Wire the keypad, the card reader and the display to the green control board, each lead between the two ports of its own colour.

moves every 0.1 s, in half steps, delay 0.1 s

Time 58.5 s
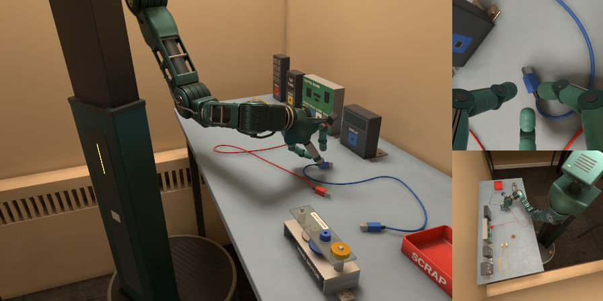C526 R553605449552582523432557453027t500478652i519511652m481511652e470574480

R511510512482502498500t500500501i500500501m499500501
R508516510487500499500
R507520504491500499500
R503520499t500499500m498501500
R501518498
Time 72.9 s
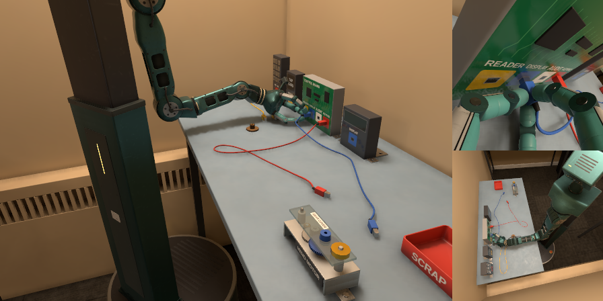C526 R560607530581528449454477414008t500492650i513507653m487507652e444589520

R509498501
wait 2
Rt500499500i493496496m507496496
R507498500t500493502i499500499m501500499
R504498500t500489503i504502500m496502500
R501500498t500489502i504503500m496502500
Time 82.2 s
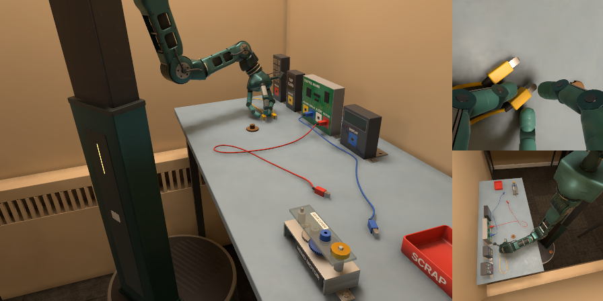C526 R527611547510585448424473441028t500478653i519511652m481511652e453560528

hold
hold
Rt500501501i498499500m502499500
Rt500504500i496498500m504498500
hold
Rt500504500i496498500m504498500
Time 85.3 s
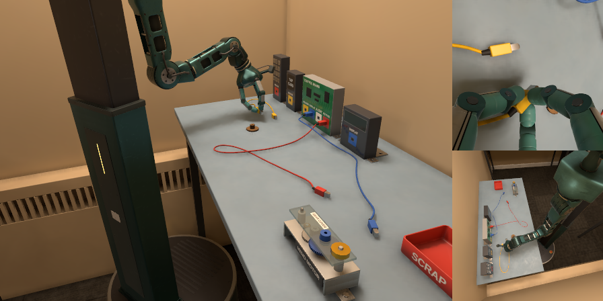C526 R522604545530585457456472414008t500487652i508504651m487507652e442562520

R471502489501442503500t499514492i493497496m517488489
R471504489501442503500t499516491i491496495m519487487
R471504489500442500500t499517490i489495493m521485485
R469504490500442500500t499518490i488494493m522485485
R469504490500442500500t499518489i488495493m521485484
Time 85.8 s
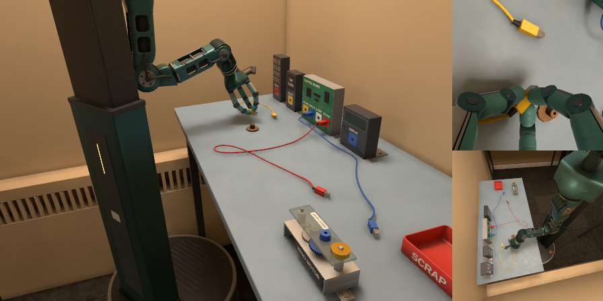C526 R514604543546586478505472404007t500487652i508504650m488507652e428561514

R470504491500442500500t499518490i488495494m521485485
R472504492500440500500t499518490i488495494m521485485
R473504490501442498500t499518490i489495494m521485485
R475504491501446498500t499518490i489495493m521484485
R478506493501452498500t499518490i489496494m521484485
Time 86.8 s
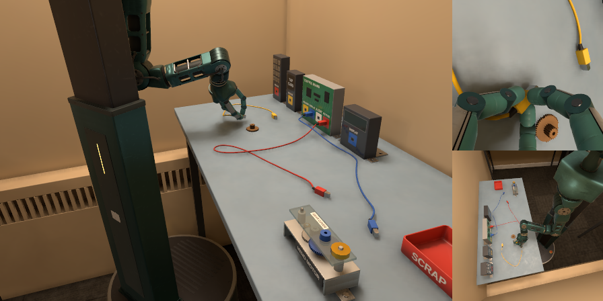C526 R506608542548585523575474439007t500487652i508504651m487507652e427561518

R520510510t499514492i495499498m517486488
R515508507t499514492i495499498m517486488
R510508506t499514492i495499498m517486488
Rt499514492i495499498m517486488
Rt499514492i495499498m517486488
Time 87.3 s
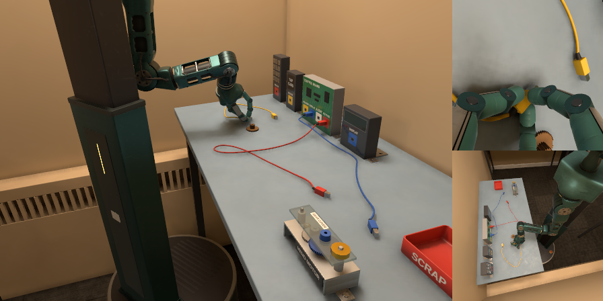C526 R510611544548585522575473439007t500487652i508504651m487507652e430561518

Rt499514492i496499498m517486488
Rt499514493i496499498m517485488
Rt499511494i497499498m513489491
Rt500504498i499500499m504496497
Rt500499500i501500500m499500500
R502500501t500499500i501501500
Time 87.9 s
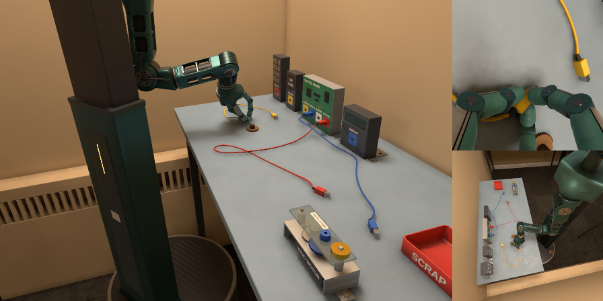C526 R510611545548585522575473439009t500486652i508505650m487508652e430561518

Rt500498500i502501501m499501500
Ri503502501m498501500
Rt500495500i507504501m495503500
Rt500494500i508505501m495503500
Ri507504501m497502500
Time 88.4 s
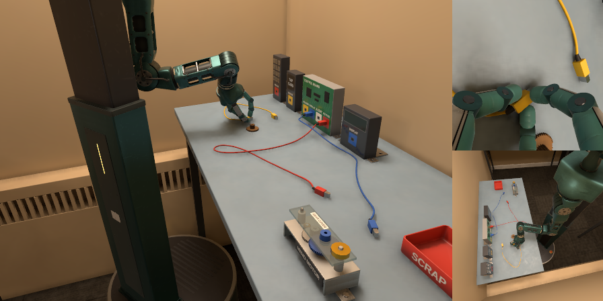C526 R511611545548585522575473439019t500481652i513507651m483510653e430561518

Ri505503501
hold
R500496500
R500490500
R500480500
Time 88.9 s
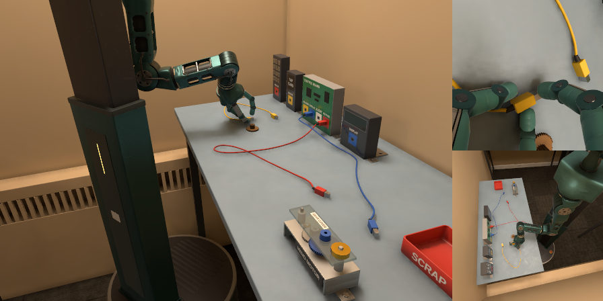C526 R511611545548585522575473439027t500478652i519511652m481511653e430561518

R501472498
R500468500
R500468500
R500480500
hold
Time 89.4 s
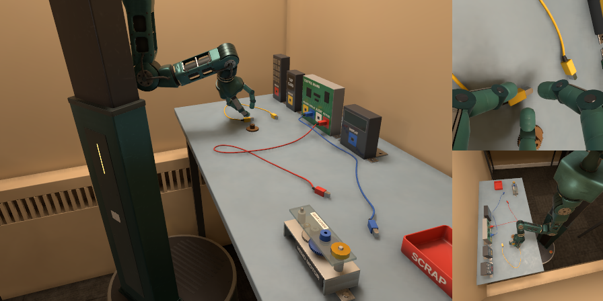C526 R511604545548585522575473439028t500478652i519511652m481511653e431562518

hold
R500500500
R502500501500502500500t500498500i502501500m498501500
R508498505497514501500
R516498508496528502500
R525498513496544502500
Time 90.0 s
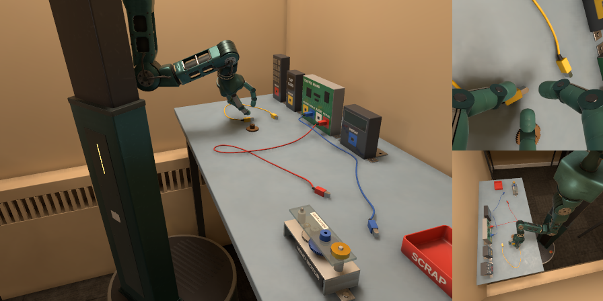C526 R512603545549585516569473433031t500476652i521512653m479512653e432562518

R530498516496554502500
R532498520496564502500
R535500519496570502500
R537500521497574501500
R538500522498574499500
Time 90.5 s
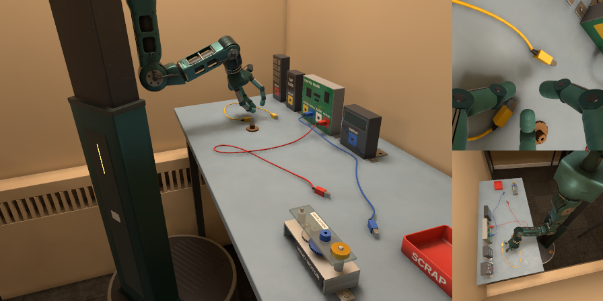C526 R521603549548586484522471407032t500476652i521512653m479512653e438562518

R537502523501574498500
R537502523502574497500
R534504521500568496500
R529504518500562496500
R524504515501554494500
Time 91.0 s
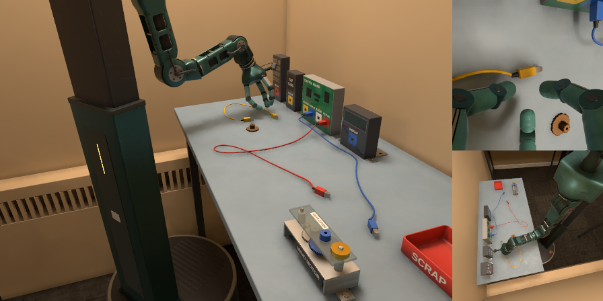C526 R530604554531585458462471412032t500476652i521512653m479512653e451561527

R520502513501544494500
R515500510502532497500
R510500506502522497500
R504500505
hold
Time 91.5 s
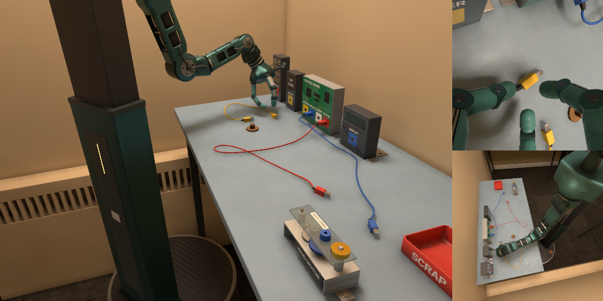C526 R534604556522585452439474425032t500476652i521512653m479512653e457559532

R500500500500500500500
hold
R502500497t500502500i498499500m502499500
R507506485500502500500t500504499i494497498m506497498
R510514473500504500500t500501500i499499500m502499500
R513520468500504500500
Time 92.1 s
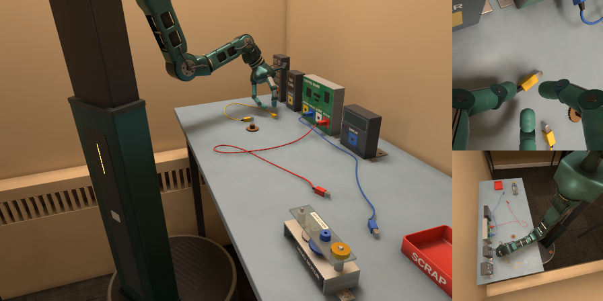C526 R534604555522585452438474426027t500478652i519511652m481511652e457559532

R512520470500504500500
R508522479
R504524490
R501522498
R500514500
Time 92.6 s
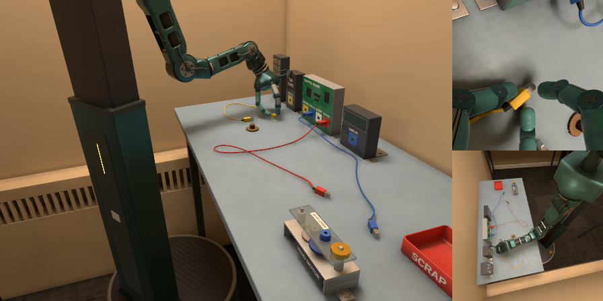C526 R537610549520585451436473428027t500478652i519511652m481511652e457559530

R500506500
hold
Rt500499501
Rt500501501i498499500m502499500
Rt500504501i496498500m504498500
Rt500504500m504497500
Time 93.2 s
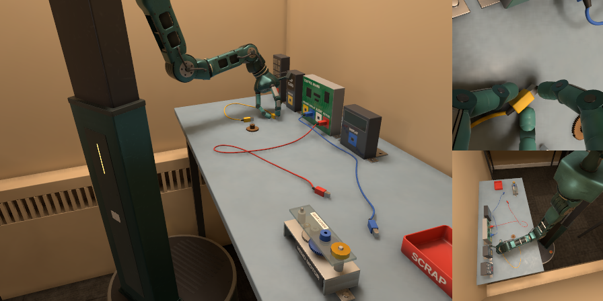C526 R537611549521585451436474427023t500481652i518510652m483510653e457559530

Rt500505500i496497500m504497500
Rt500505500i496497500m505497500
R500502500i496497500m505497500
Rt500499500i495497500m500500499
Rt500501499i499499499m503498498
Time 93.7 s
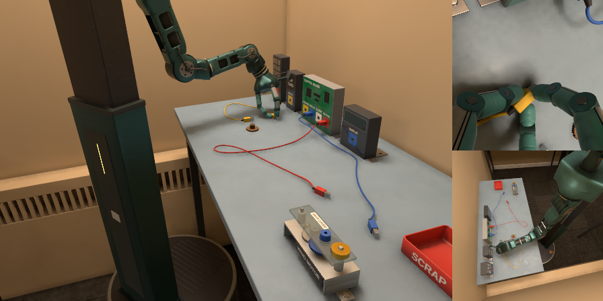C526 R537612549521585451436474428014t500485653i513507653m486508653e457559530

Rt500508496i491495495m511494494
Rt500508497i493496496m509495496
Ri493496496
R499496502t500507497i493496496m510494495
R500488500t500508497i492495496m511493495
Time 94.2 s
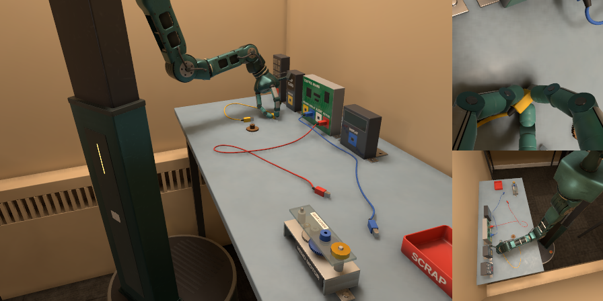C526 R537612548521585451436473428011t500486652i511506651m487507653e457559530

R500476500t500509496m512493494
R502466501t500511495m513492493
R500464500m514491492
R500468500t500512494i494496496m515490491
R500482500t500513493i493496496m516489490
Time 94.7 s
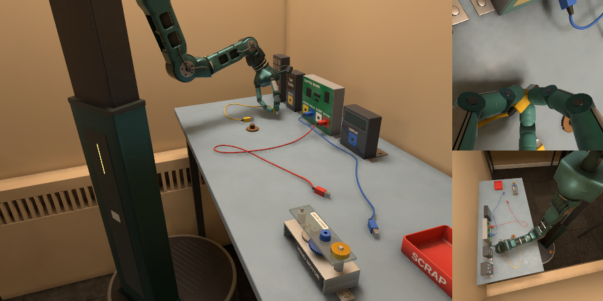C526 R537605549520585451436474427008t500486653i508505650m488507653e458559530

Rm516489490
R500500500m516488490
Rm516488490
Rm516488489
R497500501499490502500m515488489
R497502501499478502500t499513493m515487489
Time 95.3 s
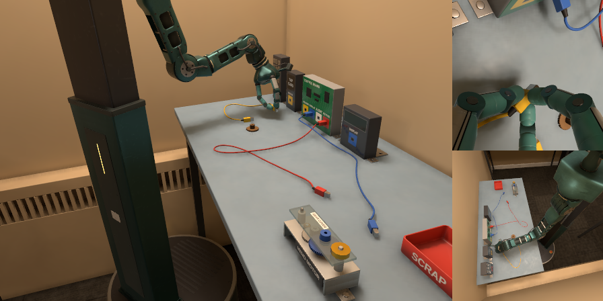C526 R537603549521585451437473427008t500486652i508505650m488507653e458559530

R497502501499468502500t499513493m515487490
R496502502502462501500t499513493m515487490
R496502502502454501500t499513493m515487490
R496502502500450500500t499513493i494496497m515486490
R496502502499448502500t499514493i493495496m516486489
